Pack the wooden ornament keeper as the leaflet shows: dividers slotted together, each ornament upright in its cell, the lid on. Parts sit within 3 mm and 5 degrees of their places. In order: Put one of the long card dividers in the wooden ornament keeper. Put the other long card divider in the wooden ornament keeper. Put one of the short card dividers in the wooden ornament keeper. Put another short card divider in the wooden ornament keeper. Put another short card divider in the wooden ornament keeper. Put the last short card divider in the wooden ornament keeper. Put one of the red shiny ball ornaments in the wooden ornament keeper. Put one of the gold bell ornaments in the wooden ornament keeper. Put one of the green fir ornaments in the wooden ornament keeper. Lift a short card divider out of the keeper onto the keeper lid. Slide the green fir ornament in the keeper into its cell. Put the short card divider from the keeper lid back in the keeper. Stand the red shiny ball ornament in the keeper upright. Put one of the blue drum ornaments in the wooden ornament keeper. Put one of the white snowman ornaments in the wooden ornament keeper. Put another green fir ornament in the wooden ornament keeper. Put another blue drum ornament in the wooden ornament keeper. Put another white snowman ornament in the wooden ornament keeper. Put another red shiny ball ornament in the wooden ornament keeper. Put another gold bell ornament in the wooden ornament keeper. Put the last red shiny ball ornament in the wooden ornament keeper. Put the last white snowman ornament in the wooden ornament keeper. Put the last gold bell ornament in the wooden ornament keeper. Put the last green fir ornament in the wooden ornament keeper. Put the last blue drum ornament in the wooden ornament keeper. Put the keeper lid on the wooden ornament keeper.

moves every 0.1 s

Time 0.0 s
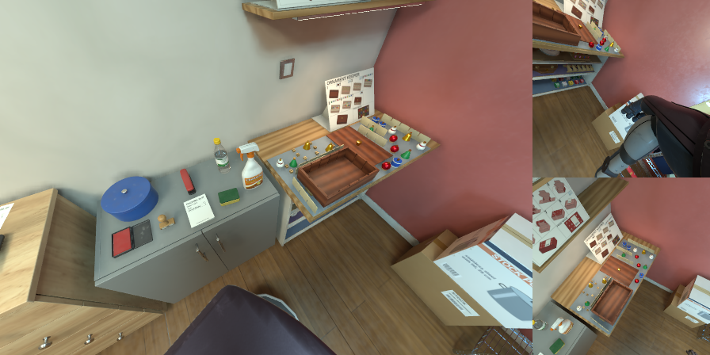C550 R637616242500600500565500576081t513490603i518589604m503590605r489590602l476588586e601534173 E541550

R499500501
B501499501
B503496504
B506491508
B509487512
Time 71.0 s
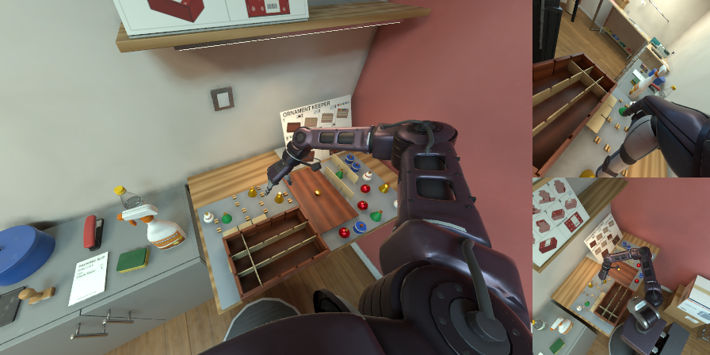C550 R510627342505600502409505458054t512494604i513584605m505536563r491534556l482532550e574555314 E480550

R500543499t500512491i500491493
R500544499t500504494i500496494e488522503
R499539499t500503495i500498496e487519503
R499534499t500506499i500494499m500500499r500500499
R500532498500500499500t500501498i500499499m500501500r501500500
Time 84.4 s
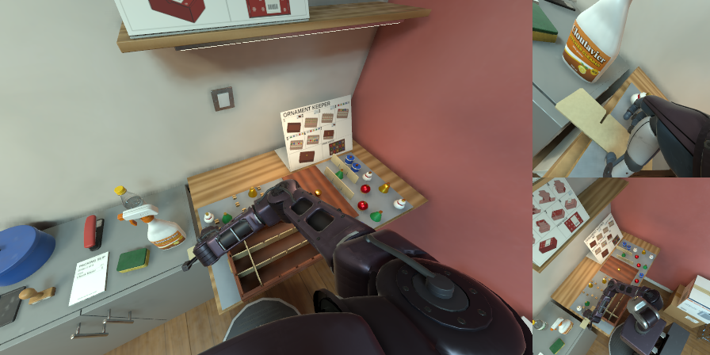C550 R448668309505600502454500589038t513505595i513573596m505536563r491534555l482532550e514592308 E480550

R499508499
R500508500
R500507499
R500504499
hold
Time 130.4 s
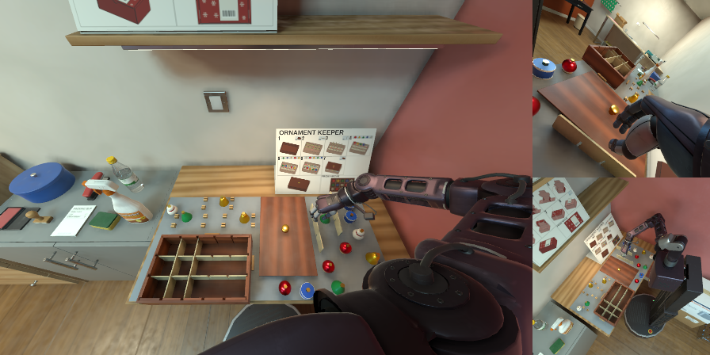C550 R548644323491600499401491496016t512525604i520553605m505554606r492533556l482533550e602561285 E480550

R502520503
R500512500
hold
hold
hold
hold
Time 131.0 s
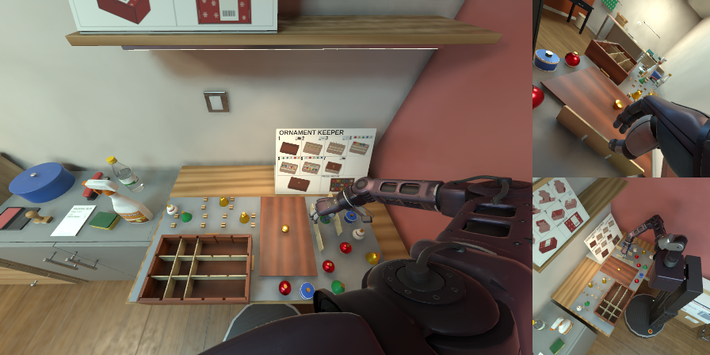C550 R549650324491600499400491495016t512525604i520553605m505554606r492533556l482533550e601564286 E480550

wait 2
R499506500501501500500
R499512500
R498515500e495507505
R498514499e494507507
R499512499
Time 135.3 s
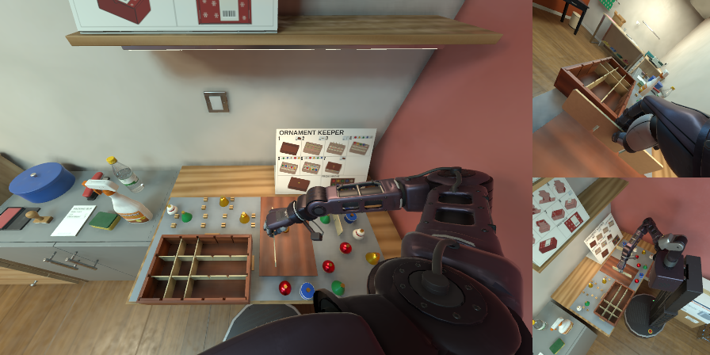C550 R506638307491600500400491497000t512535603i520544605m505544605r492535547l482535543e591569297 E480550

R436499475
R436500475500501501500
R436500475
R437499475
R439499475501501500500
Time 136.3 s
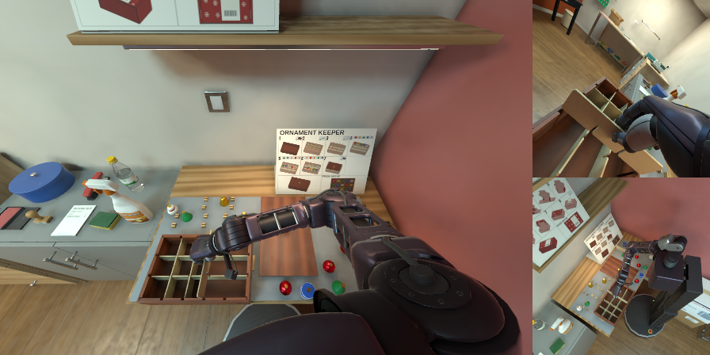C550 R454640286490600500400490500000t513535603i520544605m505544605r491536547l481536542e546599306 E480550

R498502498
hold
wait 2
Rt505534478m498481487l502497503
hold
hold
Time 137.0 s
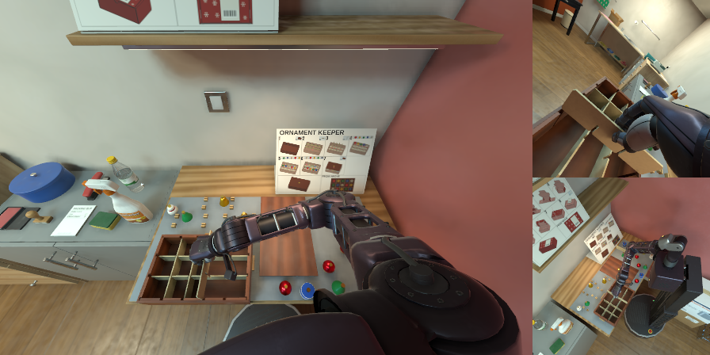C550 R454640286490599500401490500000t512535603i520544605m505544605r491536547l483533544e546599306 E480550

hold
Rl501499501
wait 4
R499503500501501502500
R500507500502501504500
R500508500502501504500
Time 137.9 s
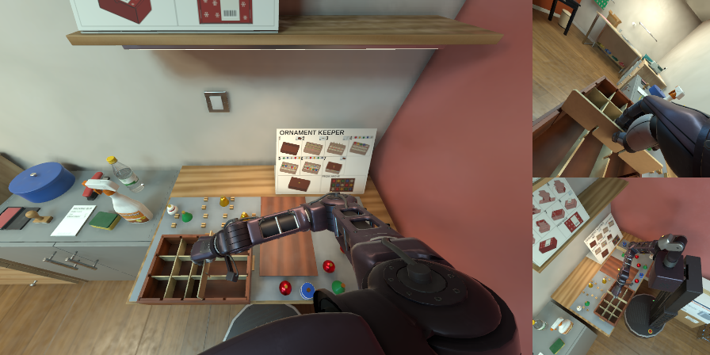C550 R454642286487599501401487500000t512535603i520544605m505544605r491536547l483532545e547601304 E480550

R500508499501500502500
R499507499
R499507499
R499507499
R499508499
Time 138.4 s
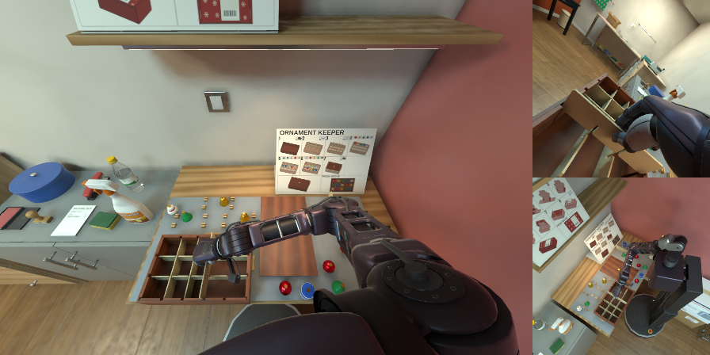C550 R454646286486599502401486500000t512535603i520544605m505544605r491536547l483532545e548602303 E480550

R499508499
R499507499
R499507500
R499506500
R499504499
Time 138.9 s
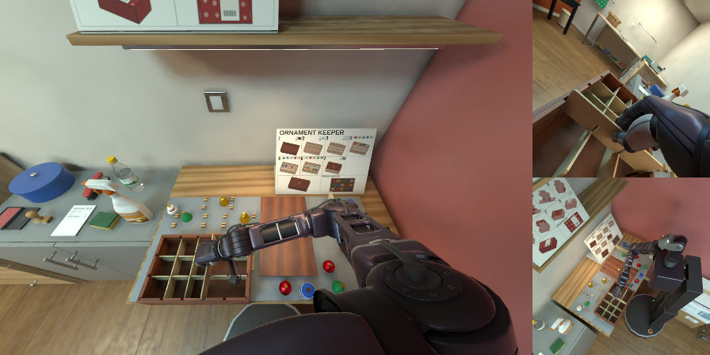C550 R454649286485599502401485500000t512535603i520544605m505544605r491536547l483532545e548604301 E480550

hold
hold
hold
R499508499
R499517499
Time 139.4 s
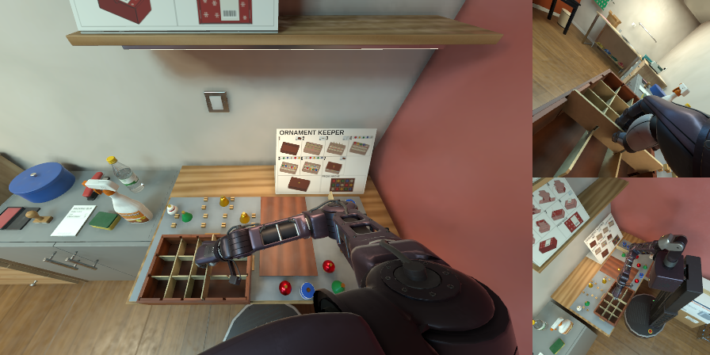C550 R454652286486599502401486500000t512535603i520544605m505544605r491536547l483532545e548604301 E480550

R499521499
R499518499
R499514499500500501500
R499510499
hold
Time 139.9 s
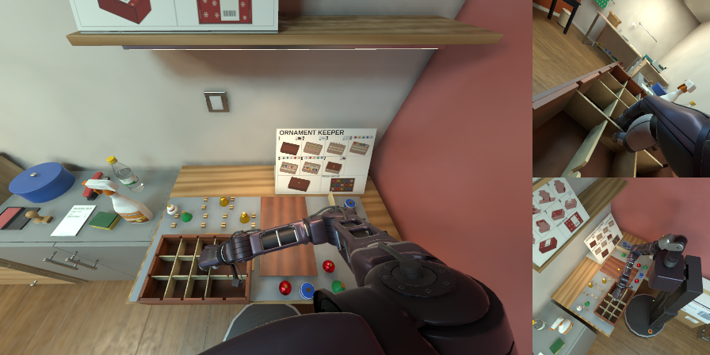C550 R454659286485599502401485500000t512535603i520544605m505544605r491536547l483532545e548607298 E480550

hold
R499501500t504527485i496485492m498485491l499500500
Rt501510496i499495498m499495497l499500500
Rt500499500i500501500m500501500l501500500
Rt500497500i500503500m500503500l501500500
Rt500496500i500505500m500505500
Rt500493500i500508500m500507500r500499503l500500501
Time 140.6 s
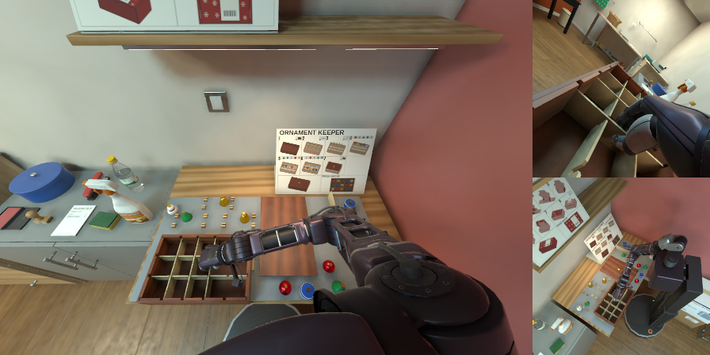C550 R454659286485599502401485500006t512531604i520549605m505549605r491536547l482532545e548607298 E480550

Ri500506500l500501503
Ri500503500r500499506l500501503
Rr500500504
Rr500500502l500500501
Rr500500502l500500501
hold
Rl501500501
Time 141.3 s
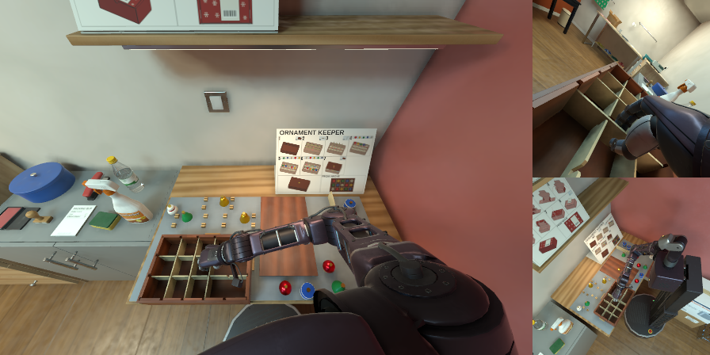C550 R454659286485599502401485500015t512526604i520553605m506553605r491534554l482532549e548607298 E480550

Rr500500501
R499495499
R500486499
R504475502r500499501
R512465505
R524465511500500499500
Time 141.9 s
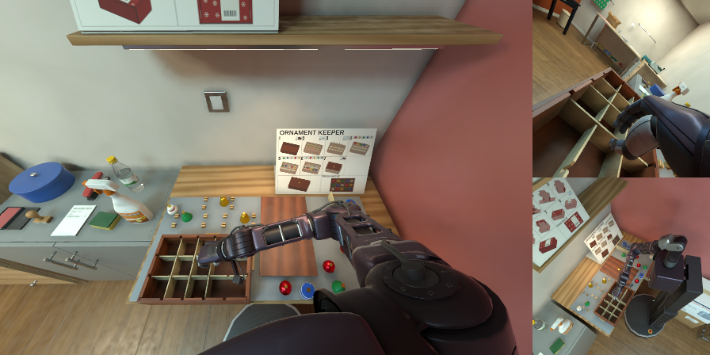C550 R455652287485599502401485500015t512526604i520553605m506553605r491534555l482532550e551603301 E480550

R538474517
R549486522499500499500e548465509
R556495525499500498500
R559499527
R561500527
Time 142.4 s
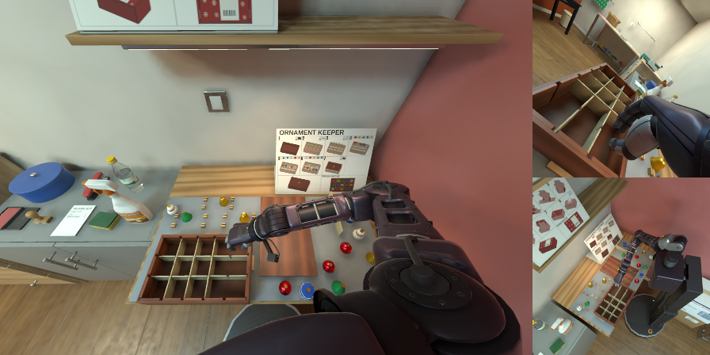C550 R480642298486599502401486500015t512526604i520553605m505553605r491533555l482532550e574586304 E480550

R561501527500500499500
R561501527500500498500
R559500527
R557500526499500498500
R556500525
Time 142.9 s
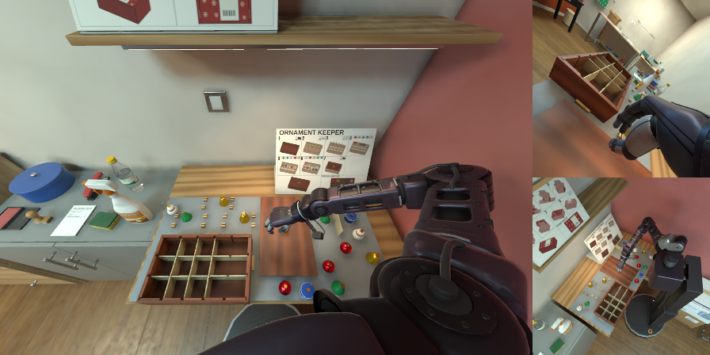C550 R508643311488599502401488500015t512526604i520553605m505553605r491533555l482532550e592566297 E480550

R558500526
R559499526
R559499526500499499500
R560500527
R559500527
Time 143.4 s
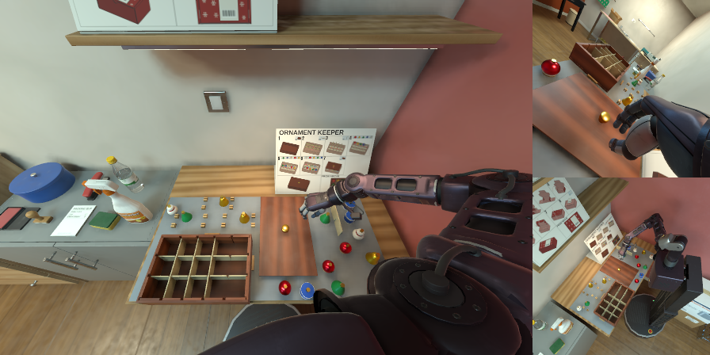C550 R542643326490599501401490500015t512526604i520553605m505553605r491533555l482532550e601561287 E480550

R558500527500500499500
R556499525500500498500
R549502522
R538508517
R525515512
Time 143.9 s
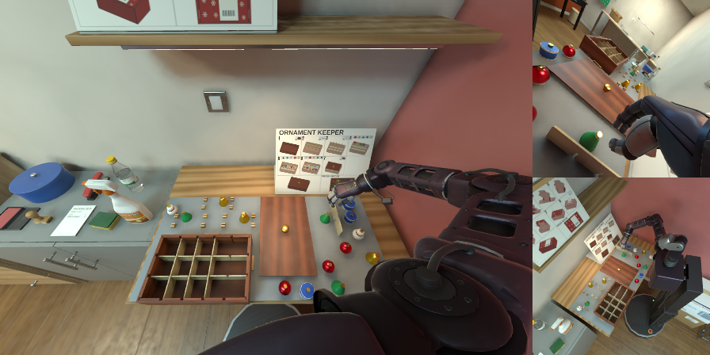C550 R568644338490600501400490500015t512526604i520553605m505553605r491533555l482532550e600563288 E480550

R513519506
R504516502
R500509500
R499503499500500499500
hold
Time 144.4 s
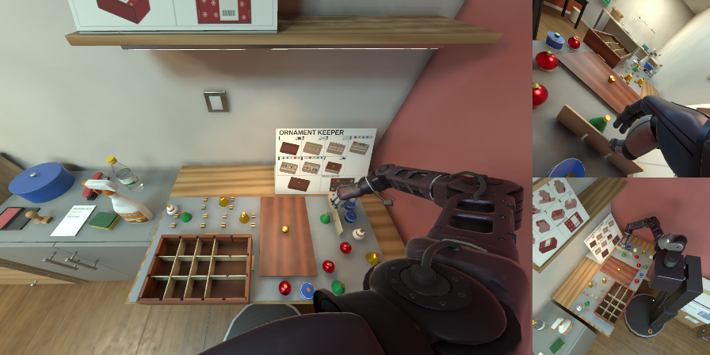C550 R572650339491600500400491500015t512526604i520553605m505553605r491533555l482532550e597568290 E480550

hold
hold
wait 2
R498505500
R497511500
R497514500500499500500
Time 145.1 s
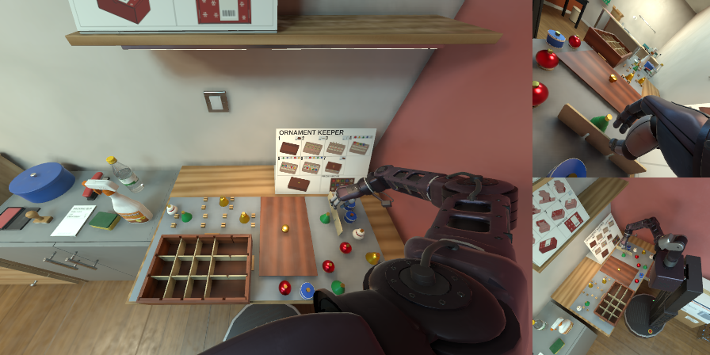C550 R571652339491600500400491500015t512526604i520553605m505553605r491533555l482532550e596569291 E480550

R498513500
R499512500
R499512499
R499511499500500499500
R499509499
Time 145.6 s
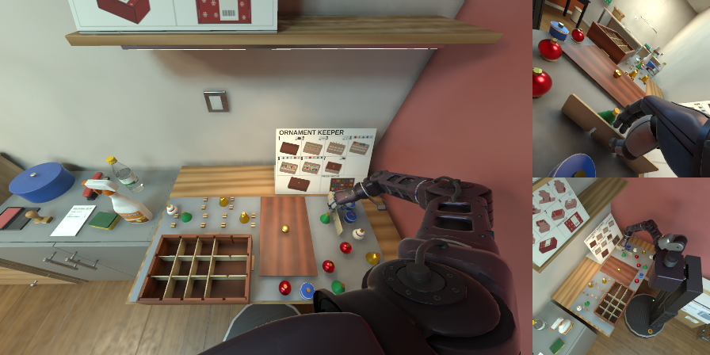C550 R571659340491600500400491499015t512526604i520553605m505553605r491533555l482532550e592574293 E480550

R499505499e497508499
hold
R499500499
hold
hold
Rt500503500i500496500m500496500
